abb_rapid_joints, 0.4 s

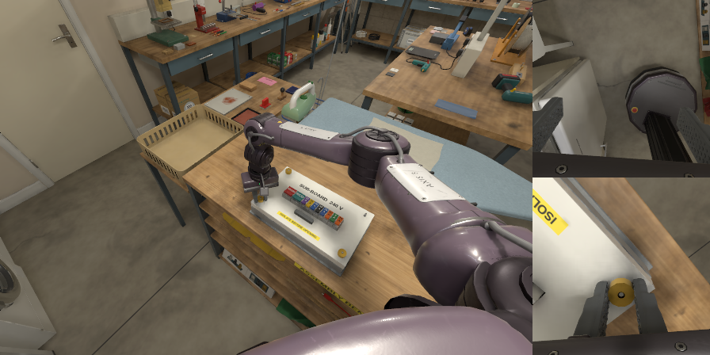R joints 72 24 -86 57 -77 -12 127, 575 -174 950, -1 0 -100, 11 99 0, 23. L joints 4 127 -8 117 -69 32 132, 367 431 1220, 0 0 -100, 22 -98 0, 110. Torso joints 888. Base. Head -21 49. Camera 129 -26 1596, 61 -23 -75, -35 -94 0
T_ROB_R: MoveAbsJ [71.5,23.6,-86.3,56.8,-77.4,-11.8,127.4], vmax, fine, tool0;
T_ROB_R: g_MoveTo 23.2;
T_ROB_L: MoveAbsJ [4.5,127.5,-7.5,117.2,-69.1,31.9,131.8], vmax, fine, tool0;
T_ROB_L: g_MoveTo 110.0;
Set_torso [887.5];
Set_base [0.0,0.0,0.0];
Set_head [-20.6,48.7];

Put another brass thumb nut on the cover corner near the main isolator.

T_ROB_R: MoveAbsJ [71.9,23.5,-87.0,56.7,-77.3,-11.2,128.3], vmax, fine, tool0;
T_ROB_R: g_MoveTo 34.2;
